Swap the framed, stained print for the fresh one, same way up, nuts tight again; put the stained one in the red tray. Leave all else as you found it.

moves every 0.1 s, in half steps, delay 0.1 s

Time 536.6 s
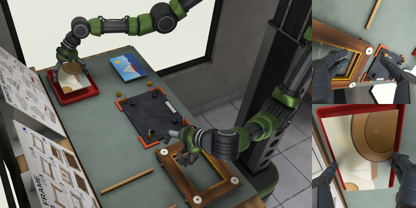C545 R418733524499600500588501548117t500433646i512567647m488567647e519673551 L529722415466590528430456557070t500544646i512457646m488457646e621704447

L502500500
hold
hold
R504508501498500499500
R504520501495500497500
R505536503493500496500
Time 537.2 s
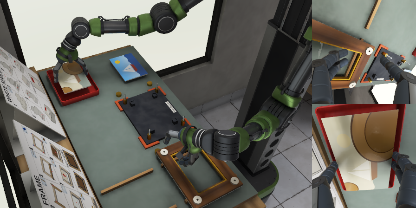C545 R419734524500600500588500548117t500433646i512567647m488567647e519673552 L529722415466590528430456557070t500544646i512457646m488457646e621704447

R503544503490500494500
R503540503
R502530501
R502516501
hold
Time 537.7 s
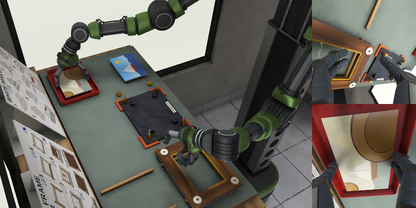C545 R419741524503600495588500548117t500433646i512567647m488567647e517670552 L529722415466590528430456557070t500544646i512457646m488457646e621704447

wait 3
Rt500503501m500496501
Rt500501500i500499500m500499500
Rt500499500i500501500m500501500
R504496501t500497500i500503500m500503500
R504488501i500503500
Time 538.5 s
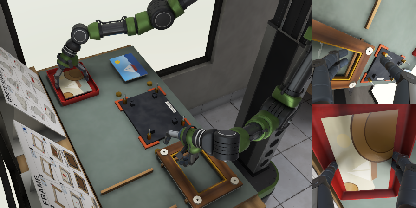C545 R418742524503600495588500548120t500431646i512569647m488569647e516669552 L529722415466590528430456557070t500544646i512457646m488457646e621704447

R506476501
R509450502t500498500i500501500m500501500
R518428508m500501500
R546422522
R581434538502500501500t500499500
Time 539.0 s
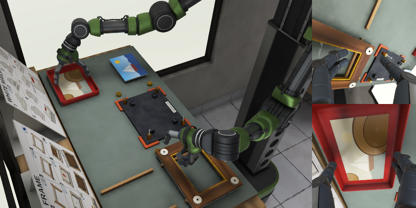C545 R421733525502600495588500548126t500428646i512571647m488571647e520675553 L529722415466590528430456557070t500544646i512457646m488457646e621704447

R614452555
R635468564504500501500
R645480572
R649486573504500499500
R652488574504500499500
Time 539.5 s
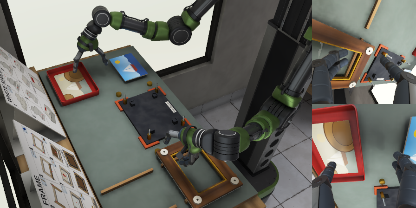C545 R442726536501600497588501548126t500428646i512571647m488571647e537692559 L529722415466590528430456557070t500544646i512457646m488457646e621704447

R651488572504500501500
R649488573
R644488568
R623490558504500499500
R595492545
